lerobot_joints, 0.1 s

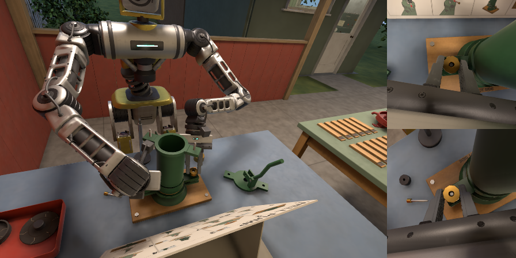R joints 69 13 -73 48 95 -105 -125, 463 -90 86, -54 19 -82, 33 94 0, 27. L joints 43 33 -64 116 26 -80 52, 460 75 86, 55 -17 -82, -29 -96 0, 27. Torso joints 400. Base. Camera 846 -137 570, -73 36 -58, 37 92 11
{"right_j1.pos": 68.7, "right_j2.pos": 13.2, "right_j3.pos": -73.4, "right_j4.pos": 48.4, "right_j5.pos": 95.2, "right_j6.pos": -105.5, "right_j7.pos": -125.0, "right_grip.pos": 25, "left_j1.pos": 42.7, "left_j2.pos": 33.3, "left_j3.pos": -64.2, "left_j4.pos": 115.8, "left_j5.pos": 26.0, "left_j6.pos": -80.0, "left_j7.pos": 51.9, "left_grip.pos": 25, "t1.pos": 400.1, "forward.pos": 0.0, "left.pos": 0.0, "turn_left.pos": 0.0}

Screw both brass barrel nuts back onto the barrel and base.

{"right_j1.pos": 66.1, "right_j2.pos": 19.7, "right_j3.pos": -71.0, "right_j4.pos": 57.2, "right_j5.pos": 98.1, "right_j6.pos": -99.0, "right_j7.pos": -110.2, "right_grip.pos": 0, "left_j1.pos": 44.6, "left_j2.pos": 38.4, "left_j3.pos": -64.6, "left_j4.pos": 114.9, "left_j5.pos": 36.2, "left_j6.pos": -69.6, "left_j7.pos": 36.6, "left_grip.pos": 0, "t1.pos": 400.5, "forward.pos": 0.0, "left.pos": 0.0, "turn_left.pos": 0.0}
